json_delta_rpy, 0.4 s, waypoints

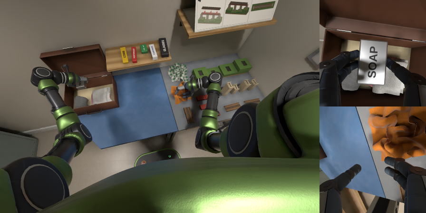R 489 -257 102, 13 48 -87, -22 -84 -50, 46, tips 0 -32 145, 12 31 147, -12 31 147. L 688 365 167, 42 0 -91, 3 -100 1, 47, tips 0 32 145, 12 -33 147, -12 -33 146. Base. Camera 92 -14 879, 40 -10 -91, -24 -97 0

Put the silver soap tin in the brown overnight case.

{"right": {"position": {"x": 0.1, "y": 0.2, "z": 0.0}, "thumb": {"thumb_x": 0.0, "thumb_y": 0.6, "thumb_z": 0.0}, "index": {"index_x": 0.0, "index_y": -0.5, "index_z": 0.0}, "middle": {"middle_x": 0.0, "middle_y": -0.5, "middle_z": 0.0}}, "left": {"position": {"x": 14.4, "y": 43.8, "z": -80.8}, "rotation": {"roll": 0.2, "pitch": -0.1, "yaw": 0.1}, "grip": 0.26, "thumb": {"thumb_x": 0.0, "thumb_y": -9.2, "thumb_z": -1.8}, "index": {"index_x": 0.0, "index_y": 10.4, "index_z": -1.9}, "middle": {"middle_x": 0.0, "middle_y": 8.7, "middle_z": -1.5}}}
